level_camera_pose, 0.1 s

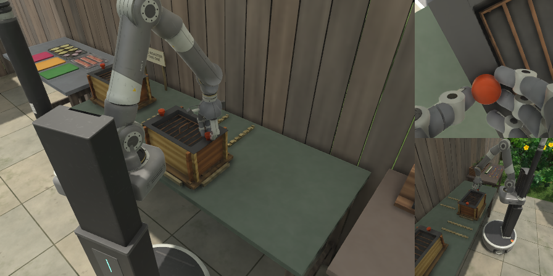R -16 779 1086, -1 100 0, -33 0 94, 23, tips 0 -22 175, 30 21 178, 0 25 178, -30 15 176. Base. Camera 1016, -2 59 80, 100 4 0
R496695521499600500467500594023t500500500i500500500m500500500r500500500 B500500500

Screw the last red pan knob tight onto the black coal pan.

R496695520499600500502500600008t500509497i500496499m500490497
